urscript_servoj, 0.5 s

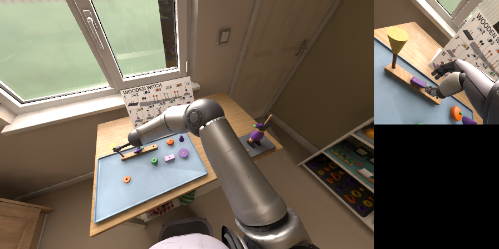R joints 114 -13 46 82 75 34 -75, 511 196 102, -3 16 -99, 98 19 0, 28, tips 12 19 105, 20 59 105, 5 60 105, -8 34 55. Torso joints 767. Base. Head -7 49. Camera 129 -10 658, 66 -8 -75, -13 -99 0
servoj([1.9845, -0.2257, 0.7951, 1.4380, 1.3063, 0.5976, -1.3090])
rq_move(166)
set_thumb([0.012, 0.019, 0.105])
set_index([0.020, 0.059, 0.105])
set_middle([0.005, 0.060, 0.105])
set_ring([-0.008, 0.034, 0.055])
set_torso([0.767])
set_base([0.000, 0.000, 0.0000])
set_head([-0.1285, 0.8484])

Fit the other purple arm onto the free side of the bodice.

servoj([1.8468, -0.2245, 0.8366, 1.3395, 1.2245, 0.5848, -1.4187])
set_thumb([0.012, 0.018, 0.105])
set_index([0.020, 0.060, 0.105])
set_middle([0.005, 0.059, 0.105])
